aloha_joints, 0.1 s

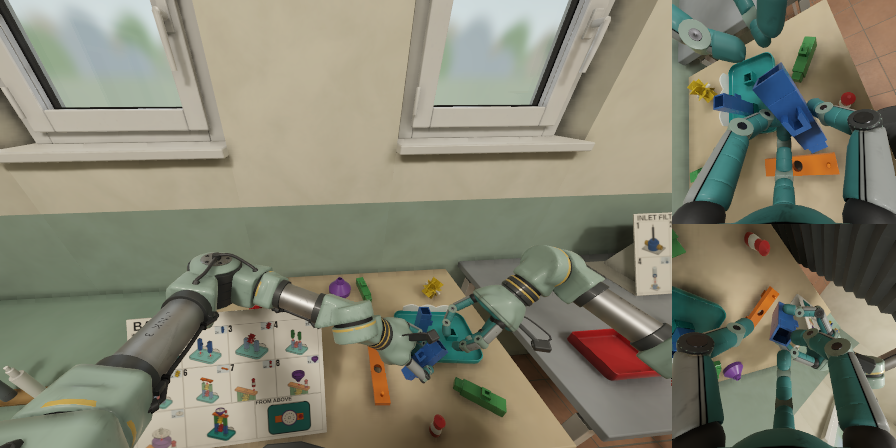R joints 65 47 -60 89 -98 109 70, 462 -179 225, -31 64 -71, -30 64 71, 39, tips 0 -47 147, 15 9 147, -15 9 147. L joints 78 21 -99 116 -152 55 -58, 454 -112 163, 30 -64 -70, -91 -42 0, 17, tips 0 37 146, 5 -3 145, -5 -3 145. Torso joints 407. Base. Head 12 30. Camera 116 16 688, 85 17 -50, 20 -98 0
[1.364, 0.359, -1.736, 2.024, -2.658, 0.957, -1.013, 0.12, 0.000, 0.037, 0.146, 0.005, -0.003, 0.145, -0.005, -0.003, 0.145, 1.142, 0.824, -1.055, 1.553, -1.713, 1.909, 1.214, 0.27, 0.000, -0.047, 0.147, 0.015, 0.009, 0.147, -0.015, 0.009, 0.147, 0.407, 0.000, 0.000, 0.000, 0.201, 0.518]

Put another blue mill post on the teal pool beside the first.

[1.335, 0.340, -1.740, 2.000, -2.690, 0.954, -1.007, 0.15, 0.000, 0.016, 0.140, -0.017, 0.010, 0.126, 0.018, 0.010, 0.127, 1.123, 0.821, -1.047, 1.571, -1.716, 1.882, 1.238, 0.27, 0.000, -0.047, 0.147, 0.016, 0.009, 0.148, -0.016, 0.009, 0.148, 0.407, 0.000, 0.000, 0.000, 0.203, 0.518]
